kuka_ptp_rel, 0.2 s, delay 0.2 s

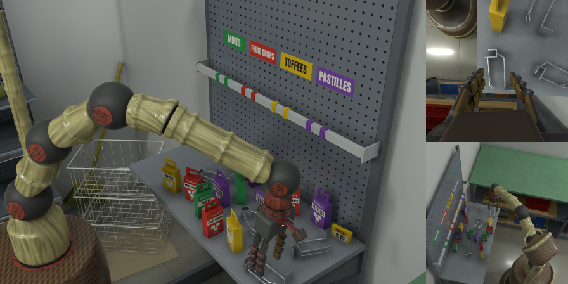R joints 14 30 18 67 5 71 -146, 688 -136 67, -9 11 -99, 76 65 0, 61. Torso joints 22. Base. Camera 604 -994 924, -4 86 -51, 100 3 -4

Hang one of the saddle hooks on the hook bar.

PTP_REL {A1 -0.18, A2 0.39, A3 0.84, A4 0.49, A5 0.02, A6 -1.66, A7 -0.47}
GRIP(39.6)
